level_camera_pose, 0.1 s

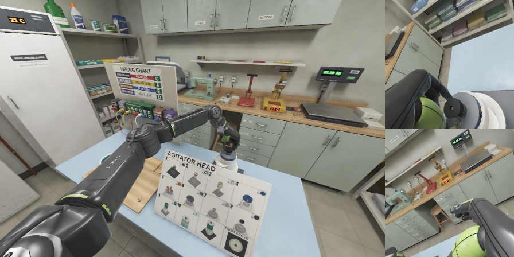R 504 175 142, -60 38 70, 77 4 63, 96, tips 15 -12 123, 21 106 124, 4 106 125, -13 107 122, -28 104 102. L 183 429 495, -1 100 1, -100 -1 -5, 18, tips 15 -24 124, 14 -69 125, 7 -45 63, -10 -43 56, -22 -42 51. Base. Camera 645, 0 53 85, 100 0 0
R626544286440538570577504563096t500500500i500500500m500500500r500500500l500500500 L546607374499600501400499495018t500500500i500500500m500500500r500500500l500500500 B500500500

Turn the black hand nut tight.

L546607374499600501400499495022t500504500i500496500l500500501
